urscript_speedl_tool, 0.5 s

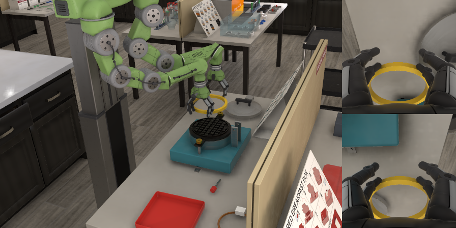R 84 1013 1871, -1 100 -1, -90 0 44, 80, tips 18 -48 146, 18 48 147, -18 48 147, -18 -49 147. L 185 1011 2073, 0 100 0, 90 0 -44, 79, tips 18 48 147, 18 -47 147, -18 -48 146, -18 48 147. Base. Camera 1092, -3 48 88, 100 7 0

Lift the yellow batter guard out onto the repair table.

speedl(in_tool([-0.015, 0.056, 0.081, 0.00, 0.00, 0.00]), a=5) # right
rq_move(92) # right
set_thumb([0.000, 0.000, 0.000]) # right
set_index([0.000, 0.000, 0.000]) # right
set_middle([0.000, 0.000, 0.000]) # right
set_ring([0.000, 0.002, -0.002]) # right
speedl(in_tool([0.015, -0.056, 0.081, 0.00, 0.00, 0.00]), a=5) # left
rq_move(94) # left
set_thumb([0.000, 0.000, 0.000]) # left
set_index([0.000, 0.000, 0.000]) # left
set_middle([0.000, 0.001, 0.002]) # left
set_ring([0.000, -0.002, 0.003]) # left
set_base([0.000, 0.000, 0.000])
